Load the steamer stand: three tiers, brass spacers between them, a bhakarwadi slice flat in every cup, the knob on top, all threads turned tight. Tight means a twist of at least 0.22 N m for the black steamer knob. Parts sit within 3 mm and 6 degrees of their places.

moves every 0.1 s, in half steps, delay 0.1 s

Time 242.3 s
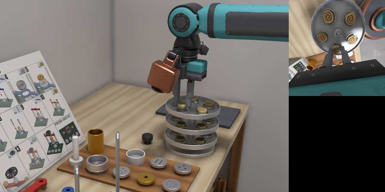C520 R531600493500600500588500453025

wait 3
R501504499
R501512499500498500500
R501516499
R503516500
hold
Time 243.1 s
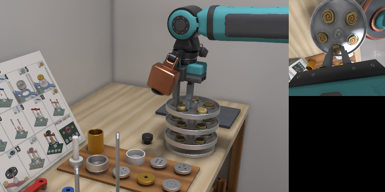C520 R531602494500600500589500454025

R503502497500500500504
hold
hold
R501498499
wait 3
R501476499
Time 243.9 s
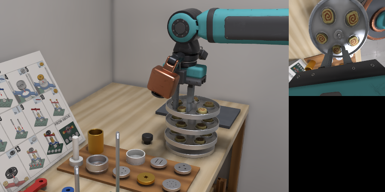C520 R531604494500600500589500454029

R497458494500506500500
R473456470500530500500
R448476448500560500515
R429508445500582500500
R430532461501592501500
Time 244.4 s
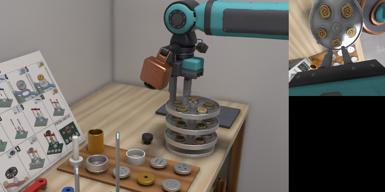C520 R525598488500600500575500434044

R441552497501594501500
R452562527500594500500
R463570560500594500500
R469574579500594500500
R476576584501586501500
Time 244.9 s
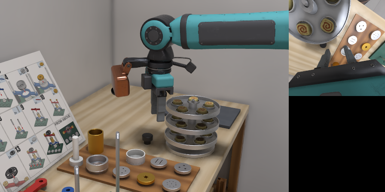C520 R513609490501600500517500402044

R479574578501576501500
R487560555501554501500
R494544532501532501500
R499520511501514501500
hold
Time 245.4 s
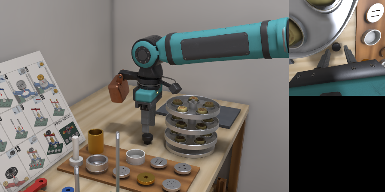C520 R508625505500600500465500406044

hold
R501498499
hold
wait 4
R500510500500498500500
R499524499
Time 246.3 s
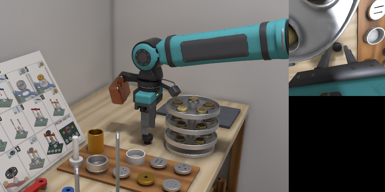C520 R508626506500600500463500407044

R499532499500498500500
R500526497
R501514499
hold
hold
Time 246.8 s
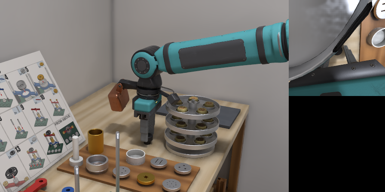C520 R508632506500600500464500407044

R503498497500500500460
R503498497500500500460
R501498499500500500468
hold
hold
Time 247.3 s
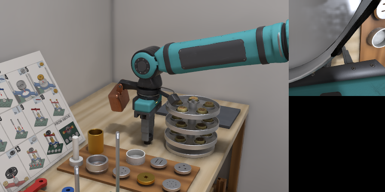C520 R508632506500600500464500407031

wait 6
R501478499
R501454499501494499500
R503416497503474500500
R506388497500452500500
R510372496500434500500
